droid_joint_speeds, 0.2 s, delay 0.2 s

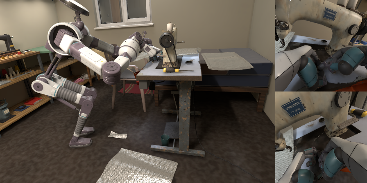R joints 94 41 -53 120 40 -89 134, 788 -64 791, 33 67 -67, 57 -70 -42, 0, tips 30 55 100, 25 64 155, 8 55 93. L joints 91 32 -51 99 73 -53 43, 801 -70 760, -24 -67 -70, -94 35 -1, 8, tips 26 -36 134, 27 -72 134, 9 -56 79. Torso joints 216. Base. Camera 522 -1602 1132, 6 92 -39, 99 -10 -8

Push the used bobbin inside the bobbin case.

[0.00, 0.00, 0.00, 0.00, 0.00, 0.00, 0.00, 1.00, 0.000, 0.000, 0.000, 0.000, -0.006, -0.003, 0.000, 0.000, 0.000, 0.00, 0.00, 0.00, 0.00, 0.00, 0.00, 0.00, 1.00, 0.000, 0.000, 0.000, 0.000, 0.000, 0.000, 0.000, 0.000, 0.000, 0.000, 0.000, 0.000, 0.00]
